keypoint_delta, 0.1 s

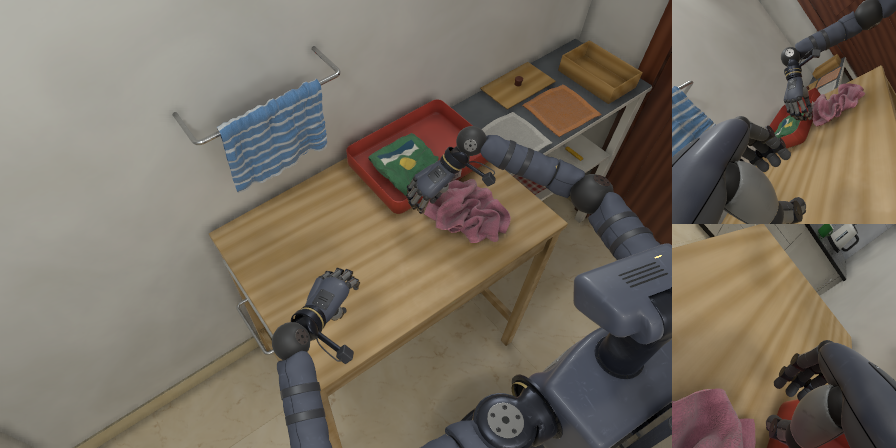R 152 1196 908, -13 98 13, -83 -3 -55, 29, tips 14 25 124, 22 69 126, 3 69 126, -13 69 122, -28 71 109. L -61 1087 573, 23 88 41, -43 47 -77, 44, tips 15 -17 124, 21 -76 125, 4 -76 126, -13 -77 122, -28 -79 109. Base. Camera 2099, -7 81 58, 100 8 0

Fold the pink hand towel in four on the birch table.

R500507503503500504497500497t501500500i499501499m501501499r500501500l500500499 L500500500499501496503497503t500500500i500500500m500501500r500500500l500501500
